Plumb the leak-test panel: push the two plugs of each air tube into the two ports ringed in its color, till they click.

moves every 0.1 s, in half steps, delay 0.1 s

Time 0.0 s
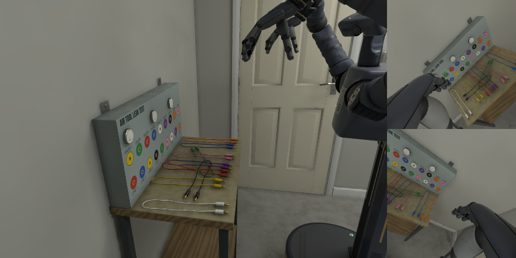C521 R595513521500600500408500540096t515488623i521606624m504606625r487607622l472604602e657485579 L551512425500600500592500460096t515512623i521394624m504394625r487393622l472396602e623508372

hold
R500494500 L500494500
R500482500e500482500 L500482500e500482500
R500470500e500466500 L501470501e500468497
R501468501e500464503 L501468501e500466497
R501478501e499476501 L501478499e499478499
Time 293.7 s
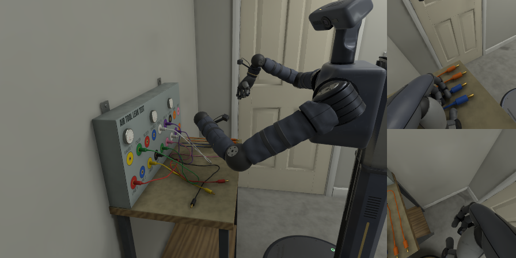C521 R564579576486585450460542582011t517528606i517566608m506543574r490540566l478539560e653560599 L532626518532594489469500405011t518472607i517434607m506457574r490460566l479461559e534593428

L514504494
L518502493
L517502494500500497500
L510504496496500484500i500501501
L501508499491500475500
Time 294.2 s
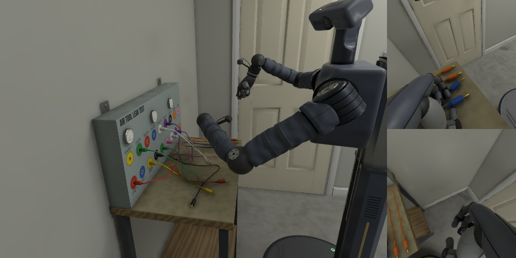C521 R565579576486585450460542582011t517528606i517566608m506543574r490540566l478539560e653560599 L536627517534593489469500405011t518472607i517434607m506457574r490460566l479461559e535595427

L500506500493500482500
hold
hold
hold
hold
hold
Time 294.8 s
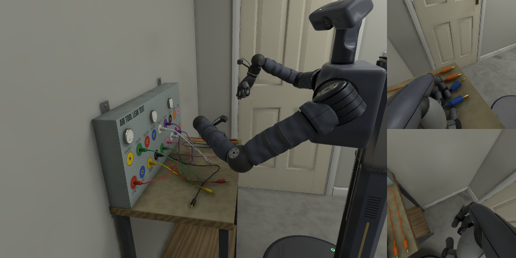C521 R565579576486585450460542582011t517528606i517566608m506543574r490540566l478539560e653560599 L536627517544589486469500405011t518471606i518435608m506457574r490460566l479461559e535595429

Lt499500500
Li500499500
hold
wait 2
Lt499501500
hold
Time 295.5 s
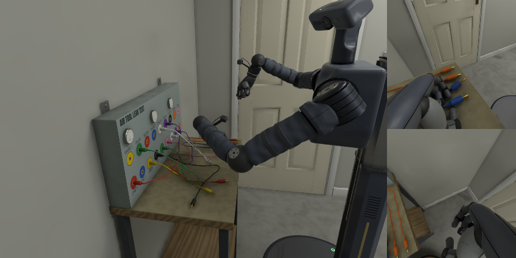C521 R565579576486585450460542582011t517528606i517566608m506543574r490540566l478539560e653560599 L536628517544589486469500405011t517472606i518434608m506457575r490460566l479461559e535595429

Lr500501500
L500502500500502503500
L500500500503502508500i499500501
L503498500504500513500t500500501
L507498498r500499500
L510500498499500499500t501500500
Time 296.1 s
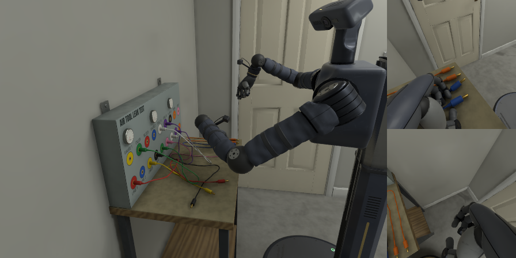C521 R564579576486585450460542582011t517528606i517566608m506543574r490540566l478539560e653560599 L536627517538592488469500405012t517472607i517435608m506457575r490460566l479461559e535595428

L506506500496500490500
L501508499496500487500
hold
Li499500500
L501504499
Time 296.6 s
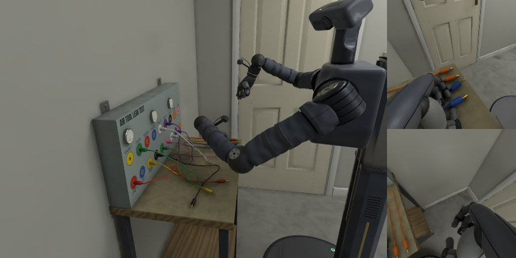C521 R565579576486585450460542582011t517528606i517566608m506543574r490540566l478539560e653560599 L537627517544589486469500405012t518472606i517434608m506457575r490460566l479461559e535595429

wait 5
Lt500499501
Lr500500499
hold
Lt499500500i500500499
hold
hold
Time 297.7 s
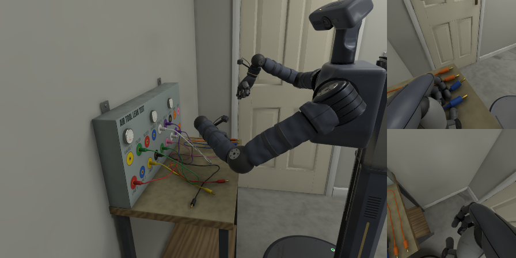C521 R565579576486585450460542582011t517528606i517566608m506543574r490540566l478539560e653560599 L537627517544589486469500405011t518471606i517434607m506457575r490460566l479461559e535595429

Lt499495500i500504501
Lt500495500
Li500504501
Li501505500r500500501
Li501505500
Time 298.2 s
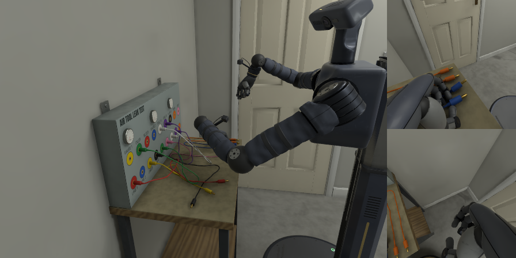C521 R565579576486585450460542582011t517528606i517566608m506543574r490540566l478539560e653560599 L537627517544589486469500405004t518467606i518438608m506457575r490460566l479461559e535595429

Lt500499500i501505500
Lt500501499i500502499
Lt501490494i502512493m500500498r500500498l500500499
Lt502480488i504520487m500500497r500500497l501500497
Lt503475485i505523484m500500497
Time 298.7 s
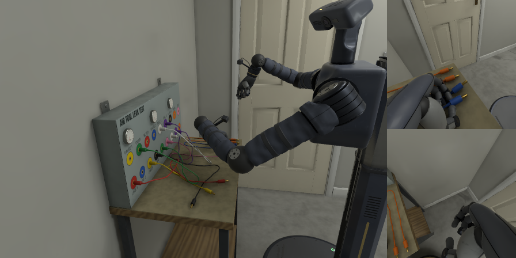C521 R565579576486585450460542582011t517528606i517566608m506543574r490540566l478539560e653560599 L537628517544589486469500405000t518465605i519442607m507457573r490460565l479461558e535595429

L499496499497496500500m500500497r500500497
L496478496496486501500m500500497r500500497l501500498e490490485
L490458490493472502500m500500497l501500498
L480442480486454503500t503481489i504520487m500500497r500500497l500500498
L471438472480440500500t502485492i503517490m500500497l500500498
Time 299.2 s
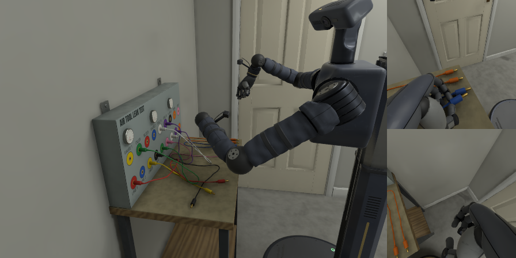C521 R564579576486585450460542582011t517528606i517566608m506543574r490540566l478539560e653560599 L535620515545588489490493401000t517463605i518442608m507456568r490460561l479461555e533593423

L466446466480436497500t502487493i503515491m500500497r500500497l500500498
L460456464479434496500t502484490i503517488m500500497r500499497l500499498
L457464461479432493500t503482488i504519486m500500497l500499498
L457468458480432489500t504479486i505521484m500499498
L456472457481432488500t504477484i505523482m500499498r499499499l500499499
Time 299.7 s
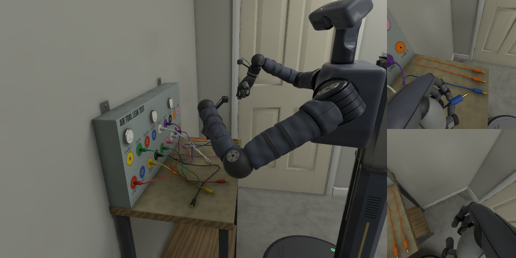C521 R564579576486585450460542582011t517528606i517566608m506543574r490540566l478539560e653560599 L525608505552585503548474417000t517463606i518443608m507456564r490459557l479460552e529588409

L453474457483434486500t503479486i505521484l500499499
L453476457484434482500t503483489i504518488m500499498r500499498
L456476457486432480500t502487492i503514491m500499498r500499498l500499498
L456478457488432480500t502490494i503512493m500499499l500499499
L456478457491434480500r500498499
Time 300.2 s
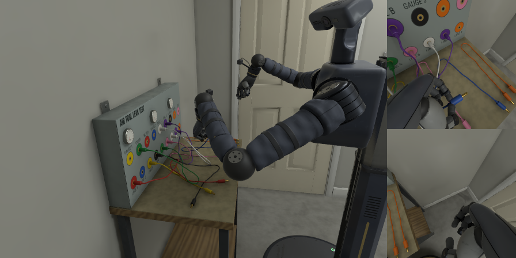C521 R564579576486585450460542582011t517528606i517566608m506543574r490540566l478539560e653560599 L512601494556578528582454465000t517464606i520442608m507454561r490458555l478458550e528584400

L456478457495434479500m500500501e500486469
L456480457497434477500
L456480457500434477500
L456482457503432477500t505488493i495512492r499500501
L456482457504432479500l500500501
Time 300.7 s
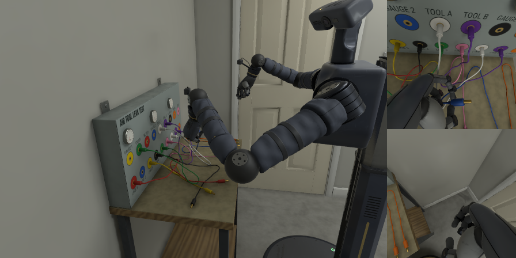C521 R564579576486585450460542582011t517528606i517566608m506543574r490540566l478539560e653560599 L499595483543568559575436518000t515464605i524443608m507454562r490456555l478458550e529582393

L454482458508434480500t504487493i497513492
L454484461510434481500
L451484461512432481500t501488494i502512494
L449486464515432484500
L444486471517434486500i501512493
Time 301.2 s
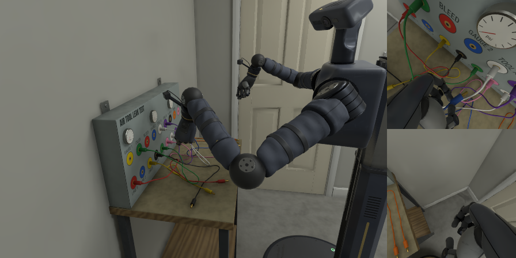C521 R564579576486585450460542582011t517528606i517566608m506543574r490540566l478539560e653560599 L485590473507555583540422548000t516464606i525444608m507454562r489457556l478458551e532582387

L439488477517436488500i496511493
L438490484517442491500t504486493i495511493
L446494495513456496500t505483490i499515490e496500510
L462498502507472498500t505481488i503518488
L483498503504486501500
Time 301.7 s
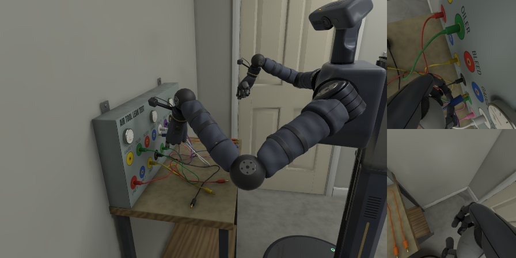C521 R564579576486585450460542582011t517528606i517566608m506543574r490540566l478539560e653560599 L468587470471545585511414549000t515464606i519444607m507454562r489457556l478458551e531583389

Lt505480488i503518488
L500500500500500500500i504519487
Lt506479487
L500500500
L501500501500502500500t507476484i505521485
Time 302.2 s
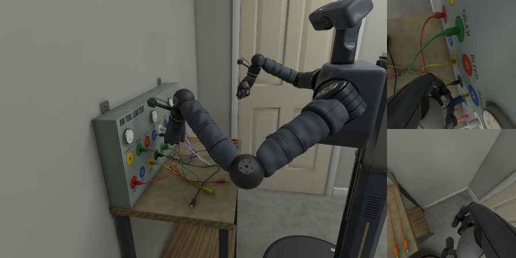C521 R564579576486585450460542582011t517528606i517566608m506543574r490540566l478539560e653560599 L468587470469544584511413549000t514464606i519445607m507454562r489457556l478458551e531583390

L504506507500508503500t507476483i505522484
L503510511501510504500t507475483i505522483
L497508509t507475482i505523483
L492502503t507474481i505523482
L492498503
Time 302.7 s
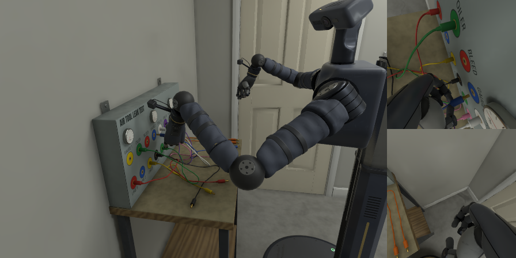C521 R564579576486585450460542582011t517528606i517566608m506543574r490540566l478539560e653560599 L467589472473543586515413548000t515459604i520450605m507454562r489457556l478458551e531584390

L492500503t507476482i505521482
L496500501t507476482i505522482
Lt507475481
Lt508474479i506523479
Lt508473479
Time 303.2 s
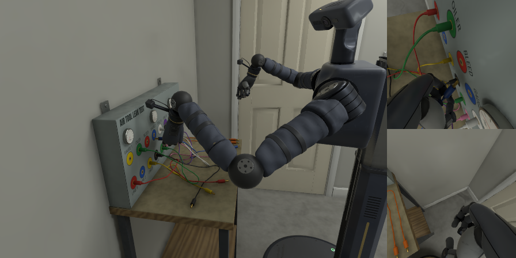C521 R564579576486585450460542582011t517528606i517566608m506543574r490540566l478539560e653560599 L466589472473543586515413548000t515458605i520450607m507454562r489457556l478458551e531584391

Li506524478
L500500500
Lt508474478i506524477
hold
hold
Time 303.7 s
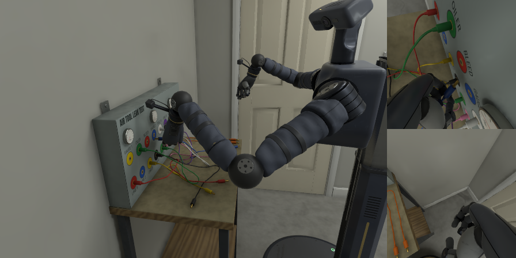C521 R564579576486585450460542582011t517528606i517566608m506543574r490540566l478539560e653560599 L466589472473543586515413548000t514457606i520450608m507454562r489457556l478458551e531584391

hold
Lt509474478
Li506524477
Lt511478482i505519482
Lt510482487i503512491r500500499
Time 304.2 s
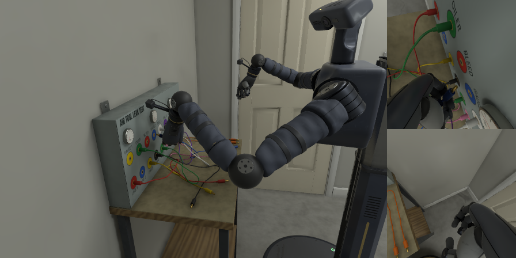C521 R564579576486585450460542582011t517528606i517566608m506543574r490540566l478539560e653560599 L466589472473543586515413548000t512450602i522460600m507454562r489457556l478458551e531584391

L511500497497502500500t509486491i502509495m500500498r500499498l500499498
L527502493493502502500t508489494i501506496m500499498
L548510485479508502500t508492496i501504497m500500499l500500499
L569520478462514505500t509489493i502507494m500500501l501501501
L569530475446520506500t509486490i503510491r500500501
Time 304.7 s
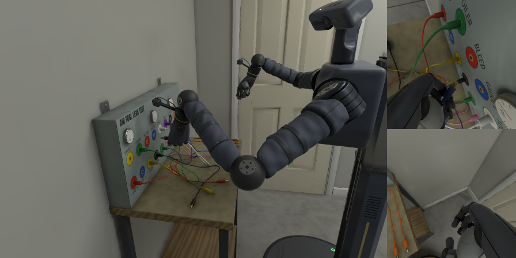C521 R564579576486585450460542582011t517528606i517566608m506543574r490540566l478539560e653560599 L476592469477556580520422560000t512451603i521459603m507454561r490456554l477457550e532583388

L559540474438522506500t510483487i503512488
L549544475434520505500t511481485i504513486m500501501r500501501e480472517
L548546477432518504500t511480483i504515485e475456517
L545554480436516505500t511480483e471440516
L541566481439514505500i504514487e469432523
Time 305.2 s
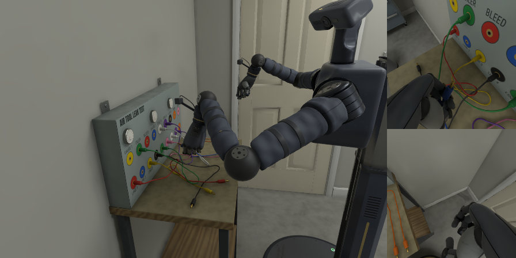C521 R564579576486585450460542582011t517528606i517566608m506543574r490540566l478539560e653560599 L491606461484591538536470588000t512449602i521461601m507455562r490457556l478458550e526573391

L531574483449510503500e475448531
L518578487465506502500e488488533
L511572494479502502500e497516525
L506552497489500500500
L501532499494500500500
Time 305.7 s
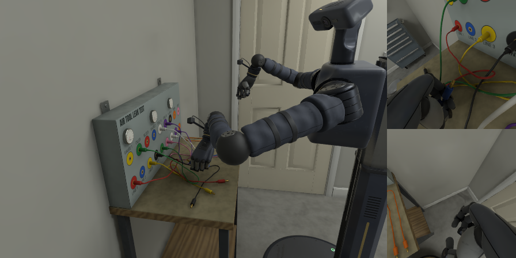C521 R564579576486585450460542582011t517528606i517566608m506543574r490540566l478539560e653560599 L496624457482598509541499591000t512449602i521461601m507455562r490457556l478458550e523570398

L501520499497502500500
L503512500
L501506501
hold
hold
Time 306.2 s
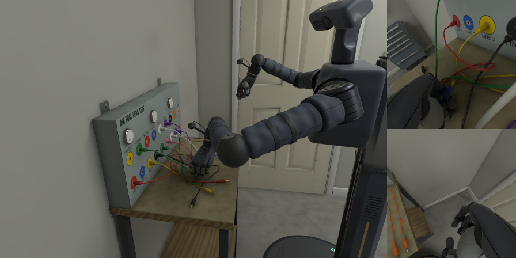C521 R564579576486585450460542582011t517528606i517566608m506543574r490540566l478539560e653560599 L496627457482598508542500591000t512449602i521461601m507455562r490457556l478458550e523571398

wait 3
Lt511481484m500500501
Lt509489491i502506494m500500502r500501502l500501501
Lt505507501i498486503m500501504r500501504l501502505
Lt504522504i496471506m500500507r500503507l501502507
Lt502528505i496474505m500501506r500501505l501501504
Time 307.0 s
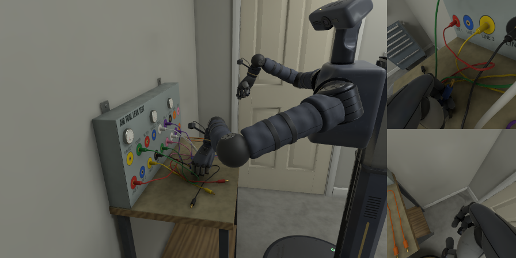C521 R564579576486585450460542582011t517528606i517566608m506543574r490540566l478539560e653560599 L496627457482598508542500591000t511451602i521456602m507456565r490458558l478460553e523571398

Lt505530506i496475506m499500506
Lt504515501i498489501m499500506r500500502l500500502
Lt503504500r500500502
Lt501498499m500500503r500500502
Lr500500502l501500501
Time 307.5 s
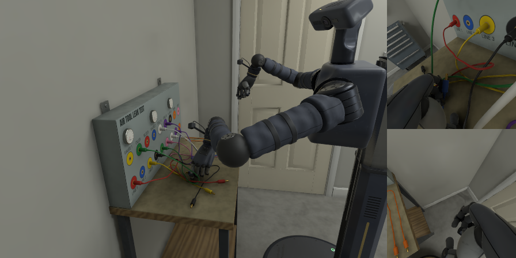C521 R564579576486585450460542582011t517528606i517566608m506543574r490540566l478539560e653560599 L496627457482598508542500591022t517479607i517428607m506456574r490459564l478460558e523571398

hold
hold
L503488497i500501500r500500501l500501501
L508476494e496482496
L513464493e491464494
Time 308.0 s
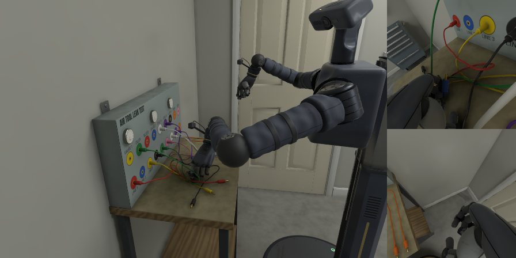C521 R564579576486585450460542582011t517528606i517566608m506543574r490540566l478539560e653560599 L496626457482598508542500591020t517477606i517428607m506456574r490460566l479461559e523569398

L515458493e489450494
L515460493e490452496
L511468494e494466497
L506482497e497482500
Le499492501
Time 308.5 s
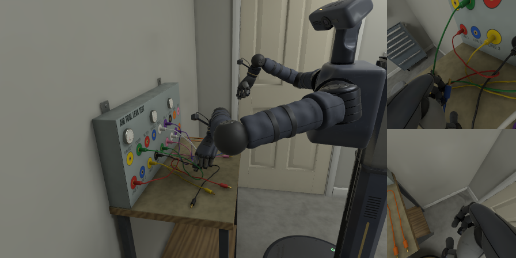C521 R564579576486585450460542582011t517528606i517566608m506543574r490540566l478539560e653560599 L500616455482598508542500591020t517477606i517429607m506456574r490460566l478461560e521559396

hold
L500500500
hold
hold
L504484501499504501500t501496500i501504500
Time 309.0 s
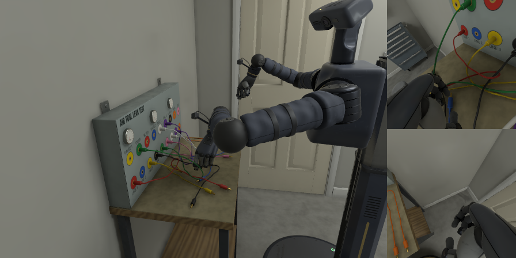C521 R564579576486585450460542582011t517528606i517566608m506543574r490540566l478539560e653560599 L500616455482598508542500591020t517477606i517429607m506456574r490460566l478461560e521559396

L511466503500512503500i501505500e497472494
L526442511503526503500t501496500e497452489
L540424519504542504500i500503500e498428487
L553426532503554506500t500498500e500418494
L560442542504560504500t500497499i501506498m500500499r500500499l501500499e501436493
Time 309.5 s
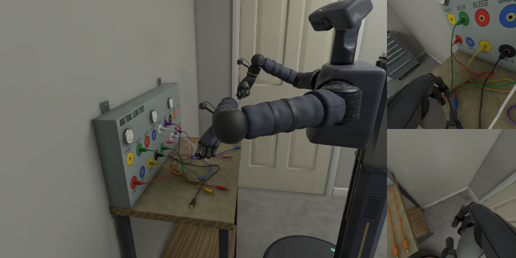C521 R564579576486585450460542582011t517528606i517566608m506543574r490540566l478539560e653561599 L507602459482597515563500578013t518473606i518434608m506456574r490460566l478461560e521545394

L561464549507564504500t500499500i500501500m501500500r500501500l501500500e503466494
L559480552507566504500t500495498i501505498m500500499r500500499l500500499e503482494
L554490556507566504500t500501501i499497501m500500501r500500501l500500501
L550496560509564503500
L545502563510564501500
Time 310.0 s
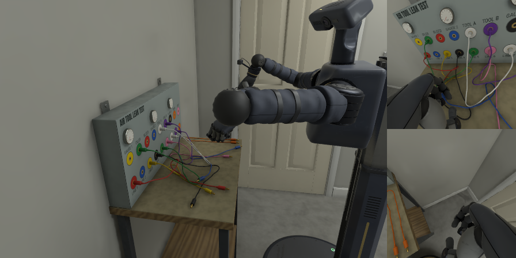C521 R564579576486585450460542582011t517528606i517566608m506543574r490540566l478539560e653561599 L523595474491595529596501528008t518470606i518437607m506456574r490460566l479461559e521540394

L539508563511564500500
L535512565510564498500
L532516565508566497500
L529520568510566496500
L526526568510564496500
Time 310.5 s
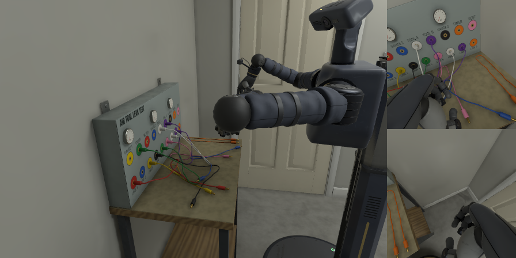C521 R564579576486585450460542582011t517528606i517566608m506543574r490540566l478539560e653561599 L534598492512593535594500467011t517471607i517434608m506456575r490460566l479461560e521544392

L525532569510564496500e495516517
L525540569508564494500e491506535
L522552566507558493500
L518560556506550494500
L510558535504532496500
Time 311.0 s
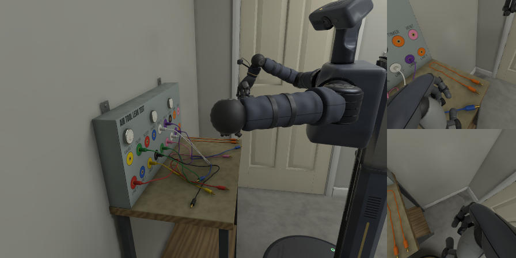C521 R564579576486585450460542582011t517528606i517566608m506543574r490540566l478539560e653560599 L542608510536589527560500420011t517471607i517434608m506456575r490460566l479461560e519547402

L504546516503514497500
L500526503
hold
hold
hold
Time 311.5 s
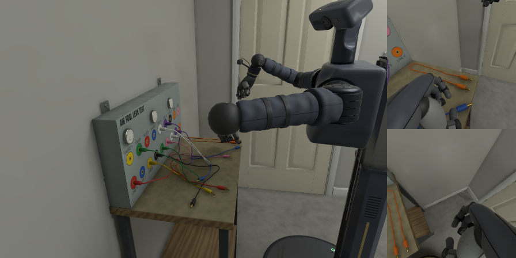C521 R564579576486585450460542582011t517528606i517566608m506543574r490540566l478539560e653560599 L543616513540588524551500414011t517471607i517434608m506456575r490460566l479461560e519550405

hold
L500500500
L503504503
L509514506
L514526508
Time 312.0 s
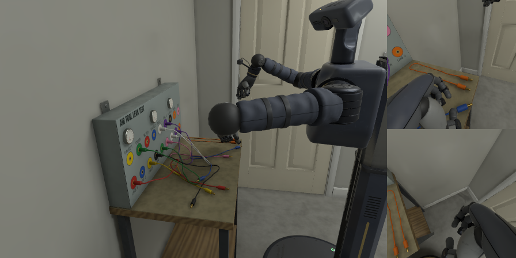C521 R564579576486585450460542582011t517528606i517566608m506543574r490540566l478539560e653560599 L544617513540588524551500414011t517471607i517434608m506456575r490460566l479461560e519552406

L516536510
L511536508501498499500
L509532506
L506526503
L503520500
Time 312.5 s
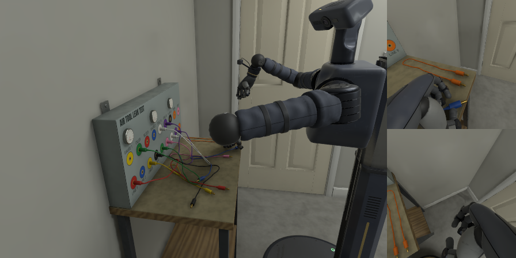C521 R564579576486585450460542582011t517528606i517566608m506543574r490540566l478539560e653560599 L547626515540588525552500415011t517471607i517434608m506456575r490460566l479461560e519561408

L501512499
L500504500e499494504
Le499494504
hold
hold
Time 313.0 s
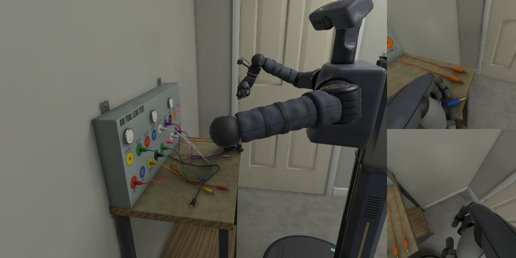C521 R564579576486585450460542582011t517528606i517566608m506543574r490540566l478539560e653560599 L547628515540588525552500415011t518471606i517434608m506456575r490460566l479461560e519561409

hold
Lt500495500i501505500
hold
hold
Li500505500
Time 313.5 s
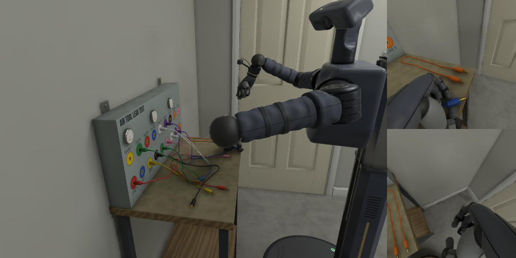C521 R565579576486585450460542582011t517528606i517566608m506543574r490540566l478539560e653560599 L547628515540588525552500415006t518468606i518438608m506456575r490460566l479461560e519561409

Li500505500
Lt499498500i500502500
Lt500492496i502509495m500500498r500500498l500499498
Lt502482490i504517489m500500497r500500497l501500497
Lt503475484i505524483m500500497l501500497
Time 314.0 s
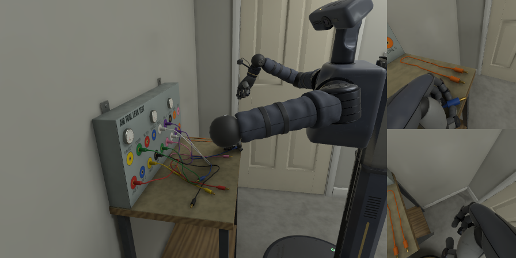C521 R565579576486585450460542582011t517528606i517566608m506543574r490540566l478539560e653560599 L547628515540588525552500415002t518466606i519442607m506456574r490460566l479461559e519561408

Lt502480488i504520487m500500497r500500497l501499497
L500492500t501484491i503516490m500500497r500500497l501500497
L500478500t501486493i503514492m500500497r500500497l500500498
L497458497500494500500t501489494i502512493m500500497r500500497l500500498
L494438492500488500500m500500497r500500497l500500498
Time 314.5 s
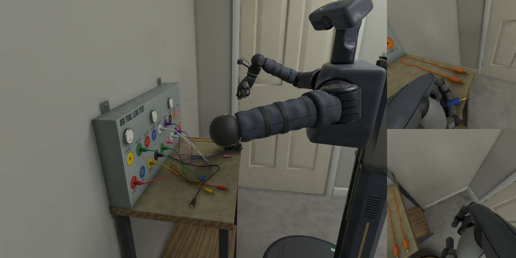C521 R564579576486585450460542582011t517528606i517566608m506543574r490540566l478539560e653560599 L547625515540588525553500415000t518465606i518443608m506456569r490460561l479461555e519559407

L490420482500474500500m500500497l500499498
L481408468500454500500m500500497r500499497l500499498e502476460
L474410455501438499500t501487493i502513493m500500497e504480459
L470426445501434499500t502485491i503515491l500499499e505484466
L464446434500432500500t502482489i502517488m500499498r500499499l500499499e505484472
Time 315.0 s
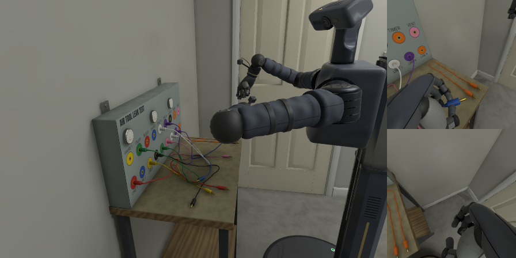C521 R564579576486585450460542582011t517528606i517566608m506543574r490540566l478539560e653560599 L542603507528588539581500442001t517465606i521443608m506456564r490459557l478459552e520553398

L458460426500430500500t503480487i501519486e505488472
L455472417499430499500t504478485i504521484r499499499e505490469
L452480409499432499500t504476483i504523482r499498499e510490470
L446488406499432499500i505523483e511494469
L441494406500432500500e512500467
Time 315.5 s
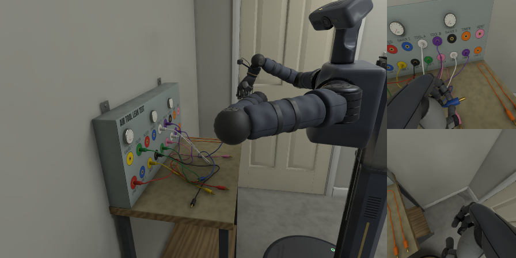C521 R564579576486585450460542582011t517528606i517566608m506543574r490540566l478539560e653560599 L529593486499587548600500503000t517464606i519443608m506455563r490457556l478458551e522551388

L432500409499432501500e511500469
L424504412497430500500e510500476
L417506416499432499500e511504477
L410510421499436499500e511506480
L406516425499438499500e508506483
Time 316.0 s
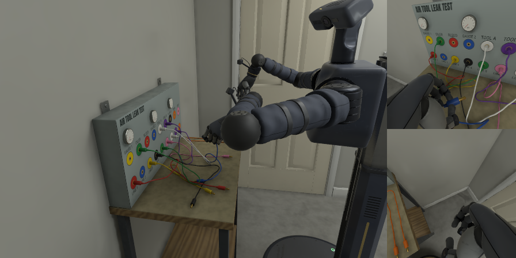C521 R564579576486585450460542582011t517528606i517566608m506543574r490540566l478539560e653560599 L508593461470587539579500561000t517464606i519443608m506455563r490457556l478458551e526551380

L407520429500442500500e506504489
L406524430499446501500e503504494
L407530432499452501500
L407536438500460500500
L406544447500466500500
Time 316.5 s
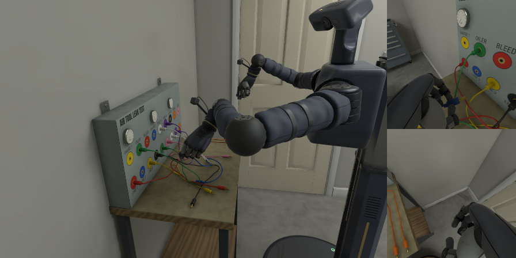C521 R564579576486585450460542582011t517528606i517566608m506543574r490540566l478539560e653561599 L481600441456588519539500592000t517464606i519443608m506455563r490457556l478458551e527554378

L413544463499476501500
L428540483499486501500t504475483i506524482
L446530495500492500500e490506524
L463522503
L477514503t504477484i506523483
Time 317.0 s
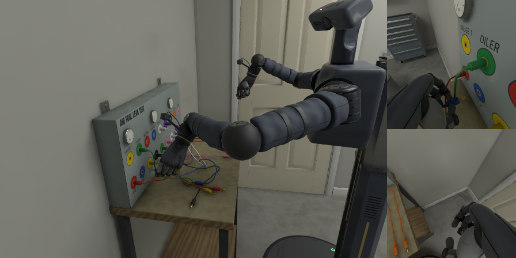C521 R564579576486585450460542582011t517528606i517566608m506543574r490540566l478539560e653560599 L462610434453588511522500597000t517464606i518443608m506455563r490457556l478458551e525557384

L490508502t503480488i505520487m500499499l500499499
Lt503483490i504518489
Lt503480488i505520487
Lt503478486i505522485
L497502500500498500500t502482489i504518488r500499499
